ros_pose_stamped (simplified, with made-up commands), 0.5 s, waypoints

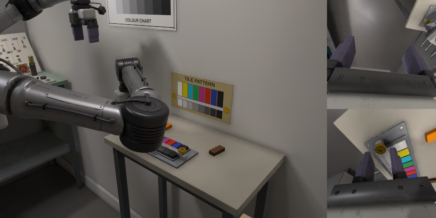R 436 -265 79, 0 -1 -100, 95 -32 0, 33. L 449 -12 331, 0 0 -100, 0 -100 0, 94. Base. Camera -92 -922 464, 67 63 -39, 68 -73 -3
right_pose: {position: {x: 0.4359, y: -0.2645, z: 0.0791}, orientation: {x: 0.814, y: 0.582, z: -0.002, w: 0.002}}
right_gripper: {position: 0.0328}
left_pose: {position: {x: 0.4485, y: -0.0115, z: 0.3311}, orientation: {x: 1.000, y: 0.000, z: 0.000, w: 0.000}}
left_gripper: {position: 0.0940}
base: {forward: 0.0000, left: 0.0000, turn_left: 0.000}

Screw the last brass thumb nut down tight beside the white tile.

right_pose: {position: {x: 0.4588, y: -0.2646, z: 0.1507}, orientation: {x: 0.658, y: 0.753, z: -0.001, w: 0.002}}
left_pose: {position: {x: 0.4486, y: -0.0115, z: 0.3311}, orientation: {x: 1.000, y: 0.000, z: 0.000, w: 0.000}}
